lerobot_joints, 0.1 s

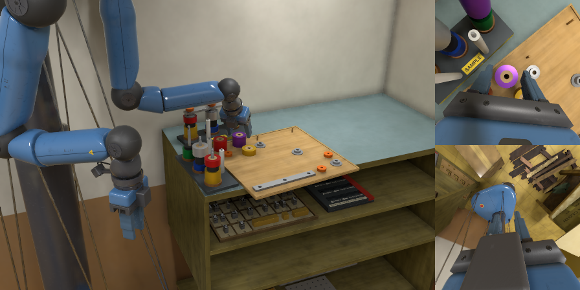R joints 9 -31 135 0 -104 0, 239 -239 124, 0 0 -100, -15 -99 0, 30. L joints 26 -8 102 -23 -76 -125, 375 454 60, 10 47 -88, 98 -20 0, 61. Torso joints 834. Base. Camera 623 -1094 808, -19 87 -46, 98 20 -1
{"right_j1.pos": 8.6, "right_j2.pos": -31.3, "right_j3.pos": 134.9, "right_j4.pos": 0.1, "right_j5.pos": -103.6, "right_j6.pos": 0.1, "right_grip.pos": 32, "left_j1.pos": 26.0, "left_j2.pos": -8.2, "left_j3.pos": 101.6, "left_j4.pos": -23.1, "left_j5.pos": -76.1, "left_j6.pos": -125.2, "left_grip.pos": 65, "t1.pos": 834.0, "forward.pos": 0.0, "left.pos": 0.0, "turn_left.pos": 0.0}

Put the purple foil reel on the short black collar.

{"right_j1.pos": 8.6, "right_j2.pos": -31.3, "right_j3.pos": 134.9, "right_j4.pos": 0.1, "right_j5.pos": -103.6, "right_j6.pos": 0.1, "right_grip.pos": 32, "left_j1.pos": 26.0, "left_j2.pos": -8.2, "left_j3.pos": 99.9, "left_j4.pos": -23.2, "left_j5.pos": -74.6, "left_j6.pos": -124.6, "left_grip.pos": 65, "t1.pos": 834.0, "forward.pos": -0.2, "left.pos": -0.1, "turn_left.pos": 0.0}
